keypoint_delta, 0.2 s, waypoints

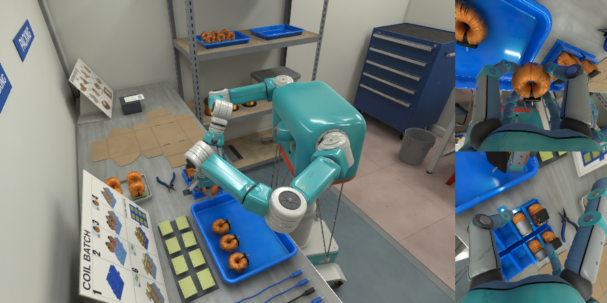R -94 675 874, -29 88 -38, -71 7 71, 75, tips 0 -44 123, 97 0 108, 0 45 123, -96 0 109. L -76 688 741, 9 93 36, -99 11 -3, 56, tips 0 36 123, 35 0 123, 0 -34 122, -34 0 123. Base. Camera 1604, -1 58 81, 100 2 0

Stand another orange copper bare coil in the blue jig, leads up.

R491486521533485483499490454t500500500i500500500m500500500r500500501 L503497499513486526480478544t500482495i472500490m500526490r527500490 B500500500
